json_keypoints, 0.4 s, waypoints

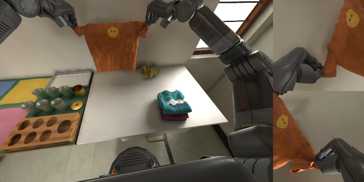R 687 -161 1237, 66 18 -73, 52 59 62, 0, tips 14 45 123, 22 51 126, 2 50 127, -12 47 122, -27 49 109. L 685 230 1238, 61 14 -78, -69 57 -43, 0, tips 16 -40 125, 22 -53 127, 2 -49 125, -12 -47 122, -28 -49 110. Base. Head -8 48. Camera 90 -11 1382, 63 -9 -77, -14 -99 1
{"right": {"points": [607.9, -182.3, 1324.7, 682.0, -166.9, 1231.0, 692.5, -155.2, 1243.4], "thumb": [13.7, 45.1, 123.5], "index": [22.2, 51.1, 125.9], "middle": [2.4, 49.6, 126.7], "ring": [-12.2, 46.8, 121.8], "little": [-27.5, 48.9, 109.4]}, "left": {"points": [612.1, 212.9, 1331.9, 677.9, 235.8, 1233.7, 691.8, 224.3, 1242.4], "thumb": [15.8, -40.1, 125.0], "index": [22.0, -53.4, 126.6], "middle": [2.2, -49.1, 124.8], "ring": [-12.0, -47.2, 122.0], "little": [-28.1, -49.1, 109.5]}, "base": [0.0, 0.0, 0.000], "head": [-0.140, 0.837]}

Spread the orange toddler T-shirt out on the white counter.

{"right": {"points": [640.9, -181.2, 1286.8, 715.4, -165.9, 1193.5, 725.9, -154.2, 1205.9], "thumb": [21.8, 84.9, 97.2], "index": [17.7, 24.0, 112.1], "middle": [5.7, 35.6, 118.4], "ring": [-12.1, 47.5, 121.8], "little": [-27.4, 49.6, 109.3]}, "left": {"points": [644.8, 212.0, 1293.3, 710.2, 235.2, 1194.9, 724.2, 223.7, 1203.6], "thumb": [22.0, -85.2, 96.6], "index": [18.0, -24.2, 111.5], "middle": [4.8, -38.5, 118.6], "ring": [-12.5, -47.6, 122.0], "little": [-28.0, -49.1, 109.5]}, "base": [0.1, -0.1, 0.000]}
